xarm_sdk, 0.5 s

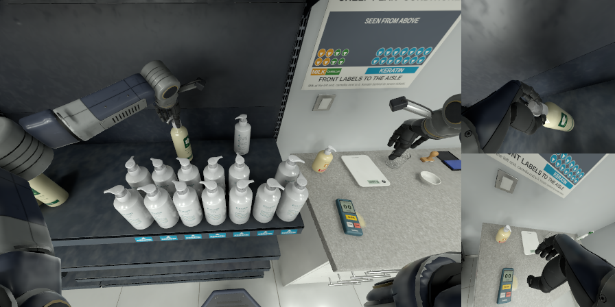R 461 -522 221, 0 0 -100, 79 -61 0, 49, tips 15 15 124, 21 79 125, 4 79 125, -12 78 121, -28 80 109. L 646 167 213, 3 1 -100, -93 -36 -3, 23, tips 15 -30 123, 21 -69 125, 4 -68 126, -13 -61 122, -28 -63 109. Base. Camera 116 -5 594, 69 -4 -72, -5 -100 0
right.set_servo_cartesian([461.2, -522.4, 220.7, -179.9, 0.2, 52.4])
right.set_gripper_position(432)
right.move_thumb(14.7, 14.9, 124.2)
right.move_index(21.0, 78.7, 125.5)
right.move_middle(3.6, 78.7, 125.1)
right.move_ring(-12.3, 78.3, 121.3)
right.move_little(-28.0, 80.5, 109.3)
left.set_servo_cartesian([646.1, 167.1, 213.4, -178.5, -0.2, -69.2])
left.set_gripper_position(207)
left.move_thumb(15.5, -30.4, 123.4)
left.move_index(20.8, -69.1, 125.4)
left.move_middle(3.7, -68.4, 125.6)
left.move_ring(-12.9, -61.3, 122.0)
left.move_little(-27.9, -63.4, 109.5)
base.move(0.0, 0.0, 0.0)

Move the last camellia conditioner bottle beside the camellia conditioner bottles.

right.set_servo_cartesian([461.6, -523.0, 219.9, -179.9, 0.2, 52.3])
right.move_thumb(14.8, 14.7, 124.3)
right.move_index(20.9, 78.4, 125.3)
right.move_middle(3.7, 79.3, 125.1)
right.move_ring(-12.2, 78.5, 121.3)
right.move_little(-28.0, 80.6, 109.3)
left.set_servo_cartesian([574.6, 286.8, 215.7, -178.6, -0.3, -85.5])
left.set_gripper_position(75)
left.move_thumb(19.5, -67.4, 105.4)
left.move_index(19.9, -41.7, 115.2)
left.move_middle(4.7, -52.4, 119.6)
left.move_ring(-12.9, -61.3, 122.1)
base.move(0.1, -0.1, 0.0)
